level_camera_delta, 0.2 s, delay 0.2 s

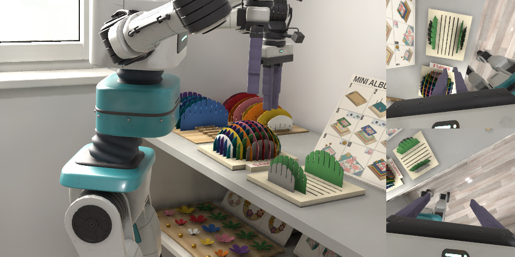R 144 247 1400, 0 100 0, -11 0 -99, 128. L 229 367 1731, 2 100 -1, -67 1 -75, 20. Base. Camera 573, 1 25 97, 100 -4 0

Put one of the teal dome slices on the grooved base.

R500500500500500500500 L465509597500471501500 B500500500
